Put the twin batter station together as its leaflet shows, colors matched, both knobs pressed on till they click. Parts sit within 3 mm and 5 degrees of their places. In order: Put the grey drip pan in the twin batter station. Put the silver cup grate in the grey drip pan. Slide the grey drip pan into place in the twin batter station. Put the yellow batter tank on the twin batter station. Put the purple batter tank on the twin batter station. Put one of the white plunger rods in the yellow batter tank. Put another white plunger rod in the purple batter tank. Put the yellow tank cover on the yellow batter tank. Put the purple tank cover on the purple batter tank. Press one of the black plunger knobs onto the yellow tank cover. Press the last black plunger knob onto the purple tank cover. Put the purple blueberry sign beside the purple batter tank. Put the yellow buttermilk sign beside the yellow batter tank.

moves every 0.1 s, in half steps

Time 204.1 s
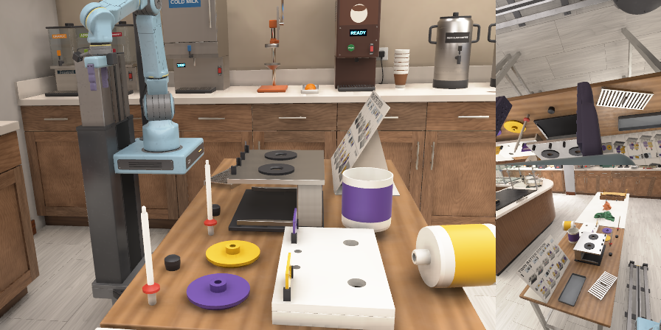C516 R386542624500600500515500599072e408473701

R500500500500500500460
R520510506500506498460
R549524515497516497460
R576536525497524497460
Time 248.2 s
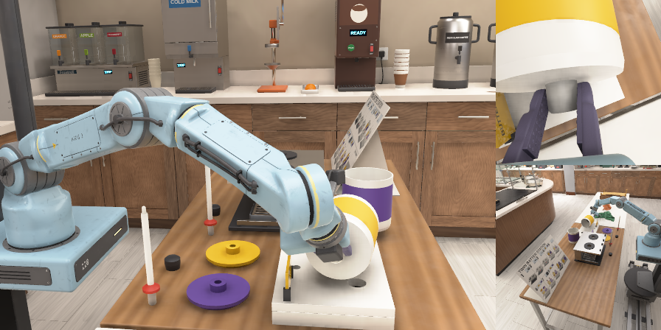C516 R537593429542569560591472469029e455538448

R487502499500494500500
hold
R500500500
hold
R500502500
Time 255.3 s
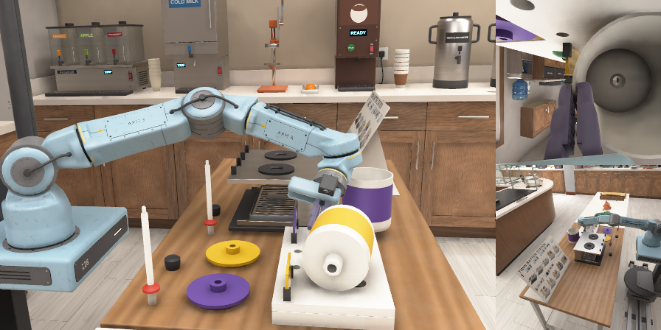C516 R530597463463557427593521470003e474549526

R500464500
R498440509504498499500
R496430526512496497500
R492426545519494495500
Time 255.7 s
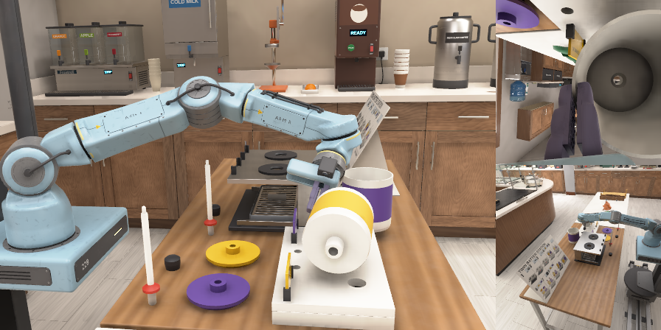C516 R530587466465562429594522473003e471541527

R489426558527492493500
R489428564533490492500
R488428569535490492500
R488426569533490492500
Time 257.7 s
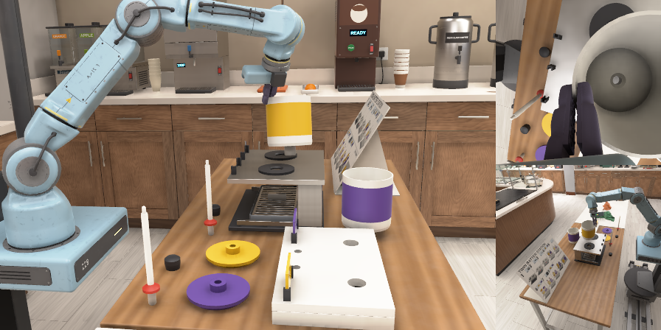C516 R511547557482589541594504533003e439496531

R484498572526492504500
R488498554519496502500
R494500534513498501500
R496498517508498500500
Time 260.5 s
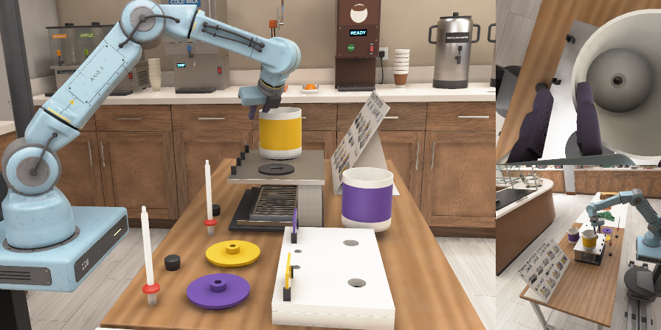C516 R508559569477581555593500538026e440498533

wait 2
R502500501
R504484501
R506454501
R523446484496508499500
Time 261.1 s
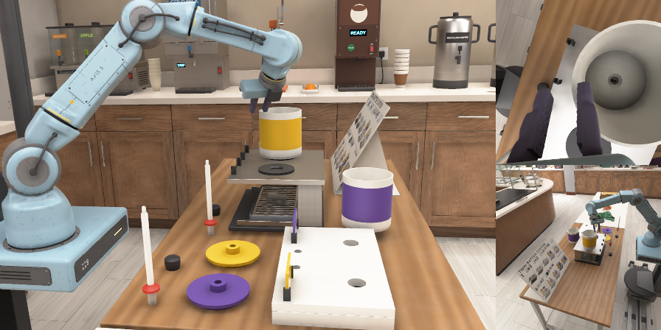C516 R509553569478581554593500537026e440498532

R551466455491520496500
R574490433487530497500
R581498427487534497500
R579502427487534497500e540536488
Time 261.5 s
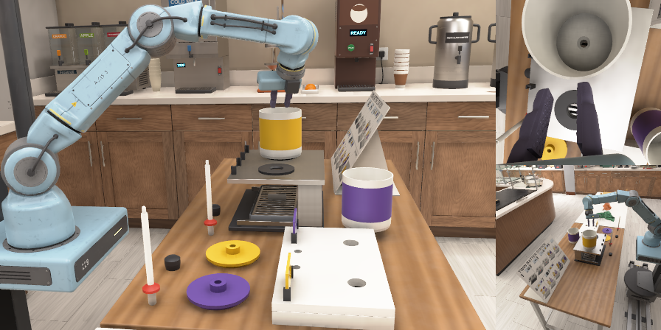C516 R524550555491586550599501516026e446502529

R579502427485534497500
R578510430485532497500
R574524431485534499500
R567544437486534501500
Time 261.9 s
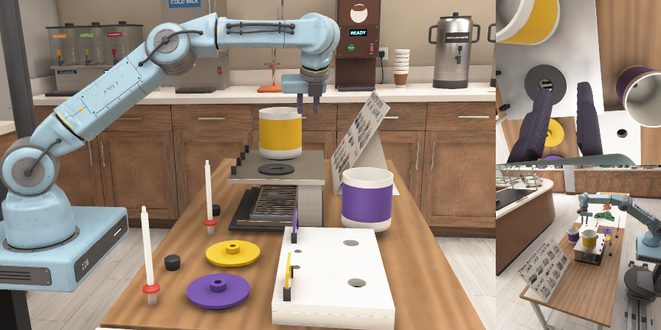C516 R540553540503591540600501490026e457513525

R560564442486534501500
R553576448486532501500
R548578451486530501500
R543574457488528503500
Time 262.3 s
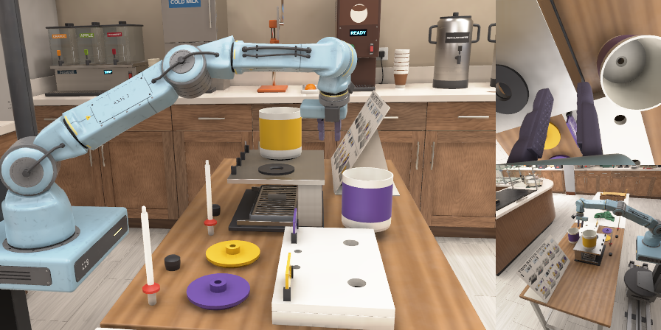C516 R552570529509595529594501467026e465525522

R537562464490524502500
R526544473494518499500
R517528484496510499500
R508516492498506500500
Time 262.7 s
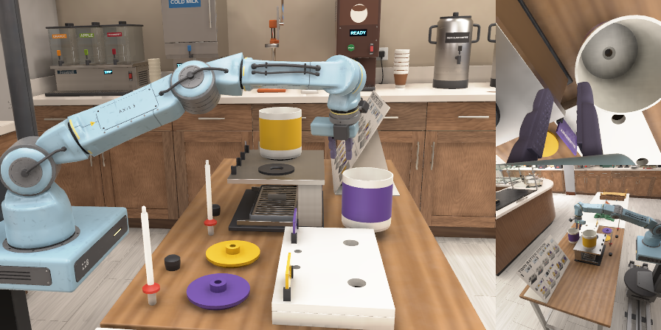C516 R557578524512596524590500457026e470534519

hold
R501502498
hold
hold
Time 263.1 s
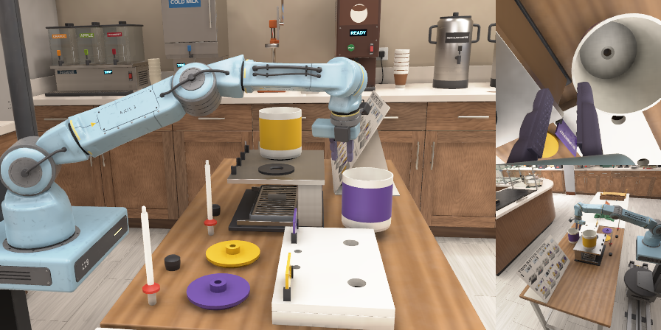C516 R557579523511596524590500456026e470535519

R499520502498500499500
R499542502
R499548502
R498540500
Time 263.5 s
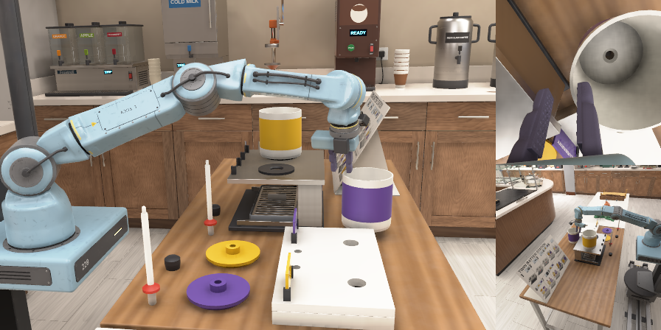C516 R557587523512597523590499456026e470535521

R496528501
R496518501
R498508500
hold
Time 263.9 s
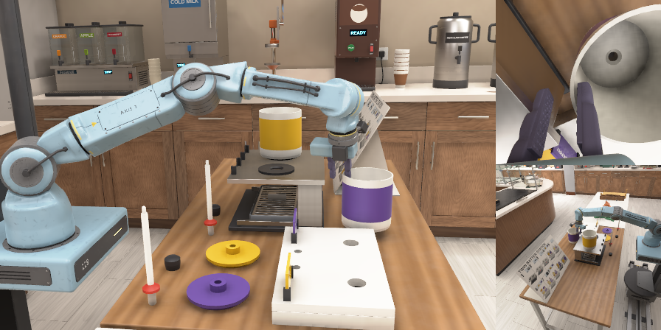C516 R557590524512597523590499456026e470535523

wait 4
R500500502
hold
hold
hold
R500500500500500500474
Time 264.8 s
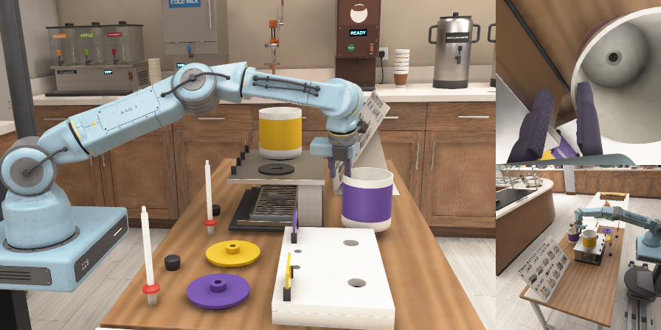C516 R557590524512597523590499456026e470535523

hold
hold
hold
hold
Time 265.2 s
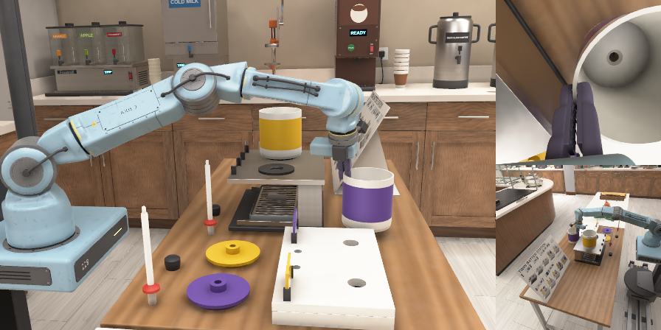C516 R557590524512597523590499456003e470535523

hold
hold
hold
R500484500
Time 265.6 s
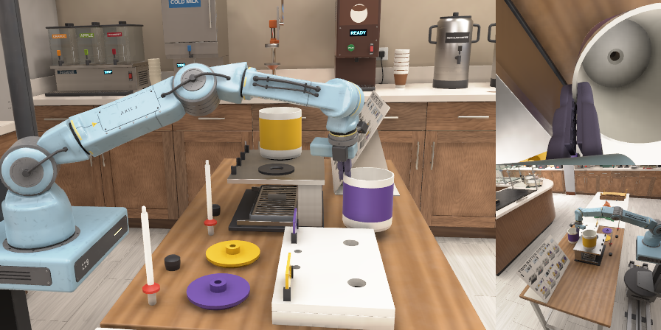C516 R557590524512597523590500456002e470535523

R500458500
R490430502
R477412508
R466400514
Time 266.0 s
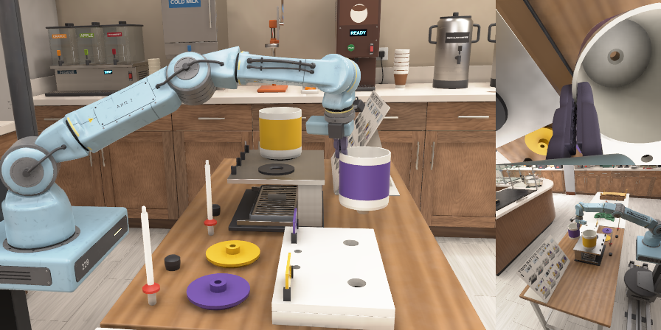C516 R553574525512597523590499456002e467529523

R461396518
R453402519e457434525
R442408522500498500500
R429424529
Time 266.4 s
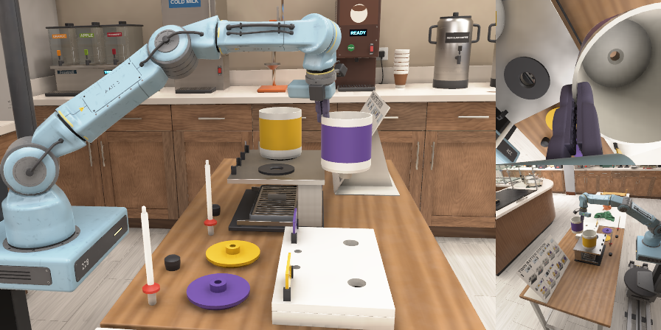C516 R542554530512597523590499456002e457514527

R415442533
R404462537
R400480538
R406492537
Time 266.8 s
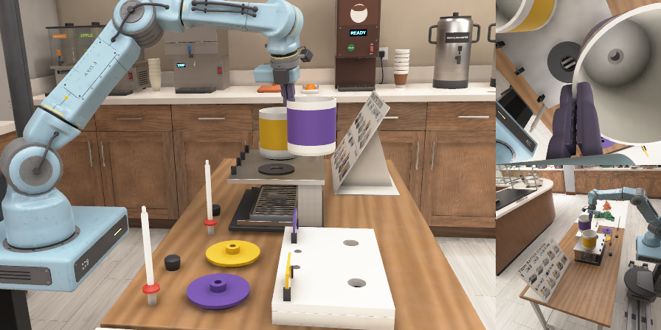C516 R522547538512597523590499456002e437496535

R419498532
R440500523
R461500516
R481500507
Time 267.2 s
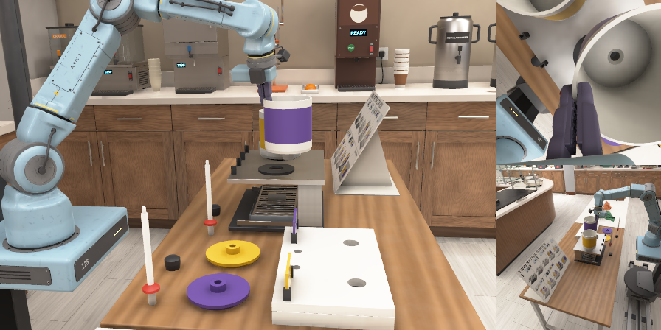C516 R510547542512597523590500456002e424488538

R492500502
R498498500500500500500
hold
hold
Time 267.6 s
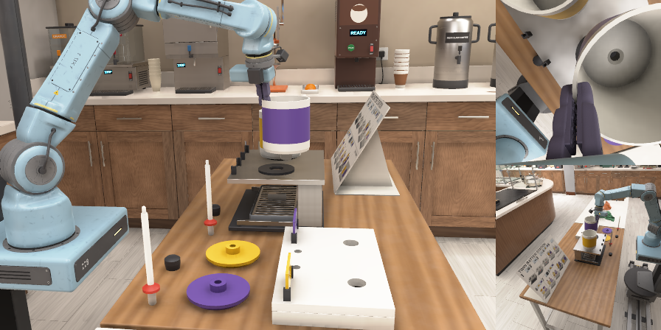C516 R510547542511597523590500456002e423488538

R483512504
R467524510
R467524510e476492512
R479522507
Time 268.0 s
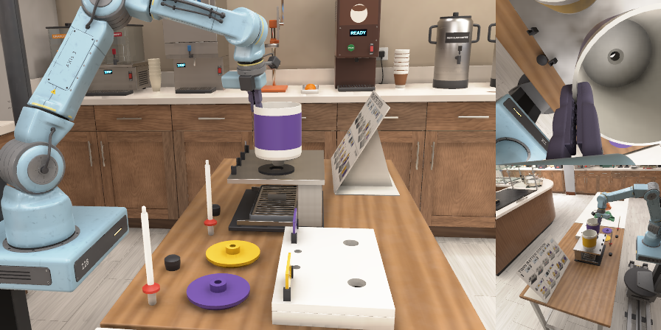C516 R504552544511597523590500456002e419486539

R490520502
R498520500
R500526500
R500530500
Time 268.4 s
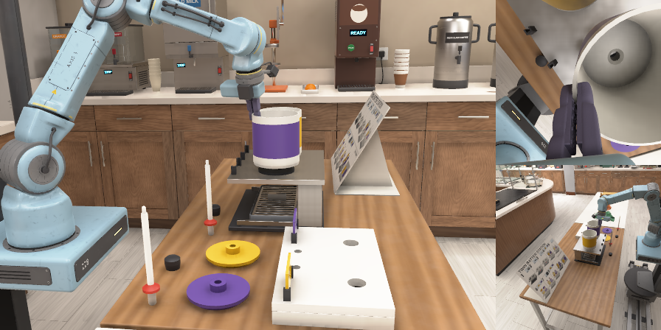C516 R504557544511597523590500456002e419487540

R500524500
R500516500
R500506500
R500504500
hold
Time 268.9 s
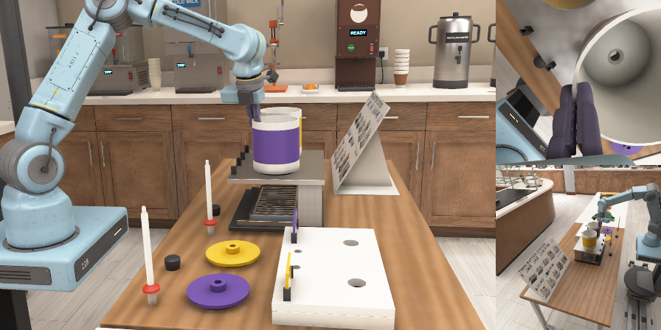C516 R504560544511597523590500456002e420488541

hold
R500504500498500500520
hold
R500502500500500500500
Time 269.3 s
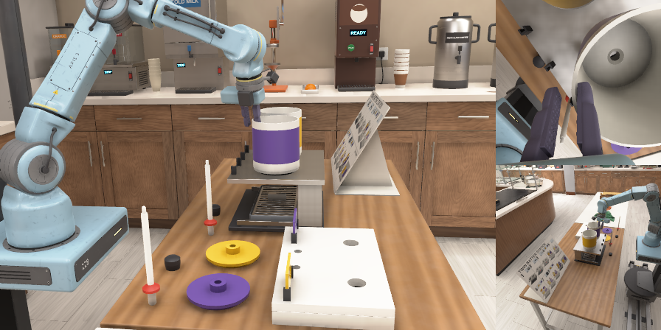C516 R504560544511597522590500456024e420488541

hold
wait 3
R502500500
R503484497
R503452495
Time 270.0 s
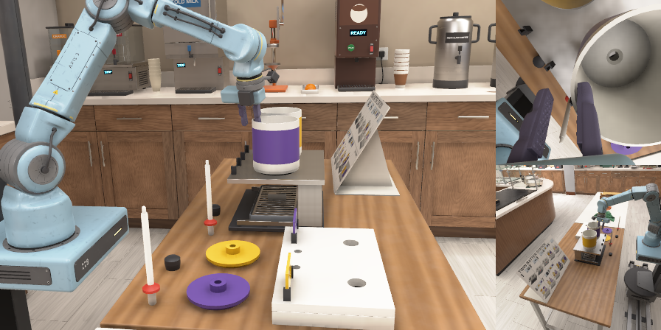C516 R504559544511597523590500456026e420488541

R483444481504500499500
R450466456507500496500
R425490438511500495500
R418504433511500495500
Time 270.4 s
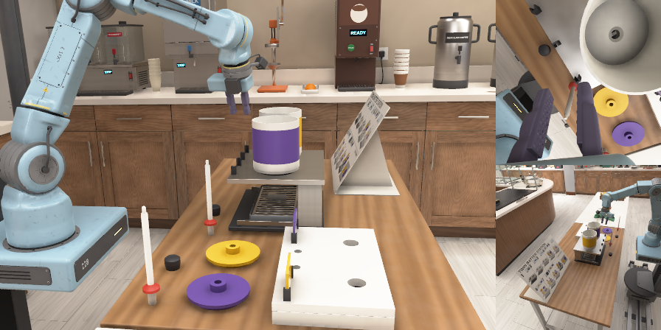C516 R495551536514595528590500456026e410480531

R426526440511500495500
R439554451511500495500
R454568462509500496500
R464564472506502499500
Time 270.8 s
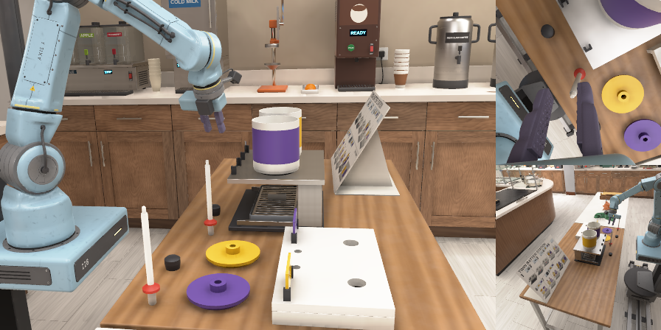C516 R481561524518592536590500456026e402475520

R472548478504502499500
R482532486504500499500
R490516492
hold
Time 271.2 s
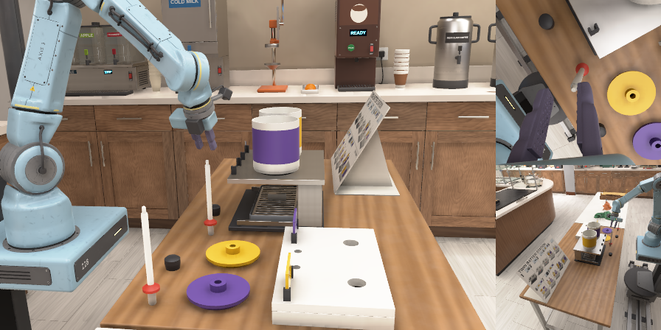C516 R477569521518591538590500456026e404475519

hold
R500500500
hold
R500512500500500498500
R502532500
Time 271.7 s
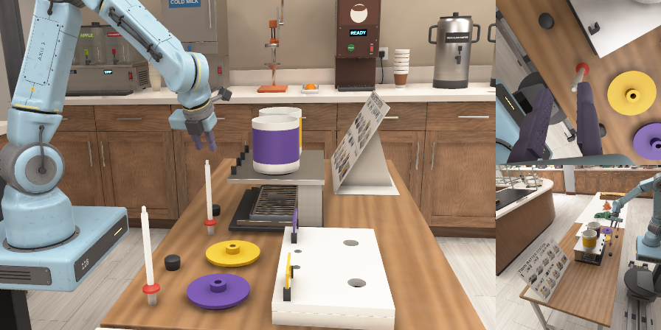C516 R477570521519591538590500456026e404475519

R502544500500500498500
R500546500
R498542499
R498540500e529514518
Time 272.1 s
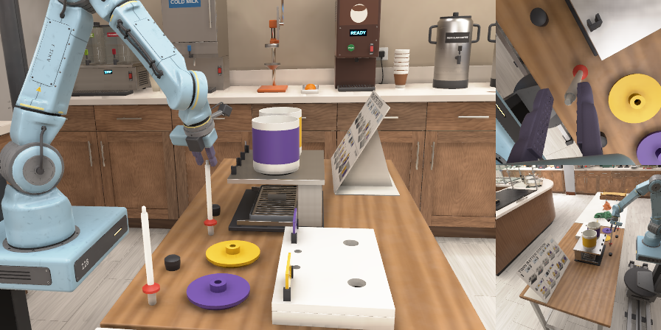C516 R477580521520590538590499456026e411478522

R498532500e523512517
R496522501
R498512500
hold
